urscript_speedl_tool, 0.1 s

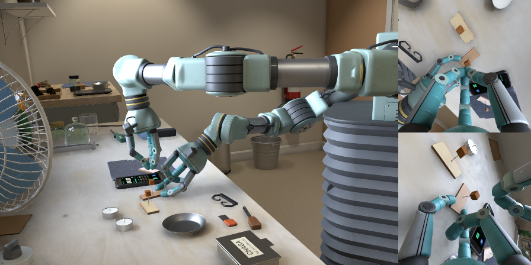R -121 383 1013, -77 57 -28, -56 -41 72, 29, tips 0 -28 148, -18 -10 95, -18 9 152. L -141 315 997, 13 99 -3, -95 12 -30, 0, tips 0 7 147, 5 -3 148, -7 -3 147. Camera 407, -1 23 97, 100 4 0

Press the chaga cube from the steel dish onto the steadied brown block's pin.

speedl(in_tool([0.000, 0.000, 0.000, 0.00, 0.00, 0.00]), a=5) # right
rq_move(203) # right
set_thumb([0.000, 0.000, 0.000]) # right
set_index([0.000, 0.000, 0.000]) # right
set_middle([0.000, 0.000, 0.000]) # right
speedl(in_tool([0.010, -0.009, -0.055, 0.00, 0.00, 0.00]), a=5) # left
rq_move(255) # left
set_thumb([0.000, 0.000, 0.000]) # left
set_index([0.000, 0.000, 0.000]) # left
set_middle([0.000, 0.000, 0.000]) # left
